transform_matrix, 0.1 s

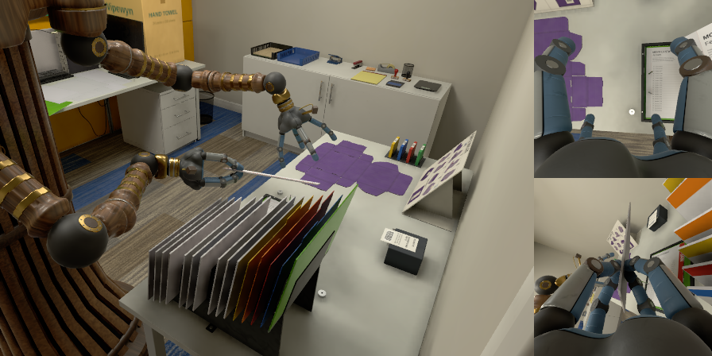R 578 275 289, 88 47 -9, -22 22 -95, 2, tips 0 -11 178, 12 1 177, 2 11 178, -10 -1 177. L 722 611 237, 54 0 -84, 44 -85 28, 195, tips 0 110 179, 110 0 179, 0 -110 179, -110 0 179. Base. Camera 988 -654 896, -27 81 -53, 93 35 6
right matrix: 0.432 -0.215 0.876 0.578 -0.852 0.220 0.475 0.275 -0.295 -0.951 -0.088 0.289; gripper: 0.002; thumb: 0.000 -0.011 0.178; index: 0.012 0.001 0.177; middle: 0.002 0.011 0.178; ring: -0.010 -0.001 0.177
left matrix: 0.718 0.439 0.540 0.722 0.521 -0.854 0.002 0.611 0.462 0.279 -0.842 0.237; gripper: 0.195; thumb: 0.000 0.110 0.179; index: 0.110 0.000 0.179; middle: 0.000 -0.110 0.179; ring: -0.110 0.000 0.179
base: 0.000 0.000 0.000

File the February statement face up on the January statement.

right matrix: 0.336 -0.179 0.925 0.573 -0.857 0.350 0.379 0.304 -0.391 -0.920 -0.036 0.243; gripper: 0.000; thumb: 0.002 0.013 0.162; index: -0.019 -0.009 0.153; middle: -0.005 -0.021 0.154; ring: 0.019 0.006 0.155
left matrix: 0.718 0.439 0.540 0.722 0.520 -0.854 0.002 0.610 0.462 0.280 -0.841 0.237
